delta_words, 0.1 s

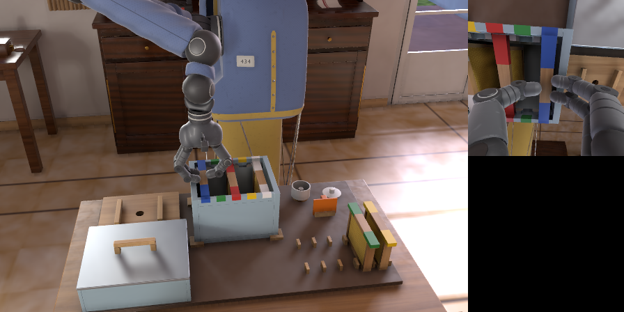R -89 727 1061, 0 100 -1, -99 0 -12, 15, tips 0 -19 158, 15 18 161, -15 18 161. Base. Camera 893, 0 53 85, 100 1 0

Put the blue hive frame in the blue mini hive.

R right 0 tipaway 0 close 15t500502499i500498499m500498499 B500500500
